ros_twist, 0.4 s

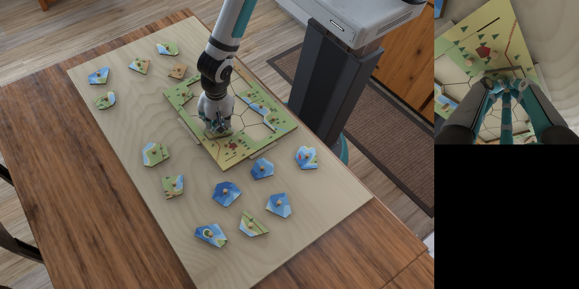R 568 111 54, 0 0 -100, 16 -99 0, 8, tips 0 -11 146, 10 -4 147, 7 10 146, -7 10 146, -11 -4 146. Base. Camera 893 624 907, -28 -45 -85, -83 55 -1

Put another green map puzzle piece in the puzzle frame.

twist: {linear: {x: 0.002, y: 0.000, z: -0.010}, angular: {x: 0.00, y: 0.00, z: -0.01}}
gripper: {position: 0.000}
thumb: {thumb_x: 0.000, thumb_y: 0.000, thumb_z: 0.000}
index: {index_x: 0.000, index_y: 0.000, index_z: 0.000}
middle: {middle_x: 0.000, middle_y: 0.000, middle_z: 0.000}
ring: {ring_x: 0.000, ring_y: 0.000, ring_z: 0.000}
little: {little_x: 0.000, little_y: 0.000, little_z: 0.000}
cmd_vel: {linear: {x: 0.000, y: 0.000}, angular: {z: 0.000}}
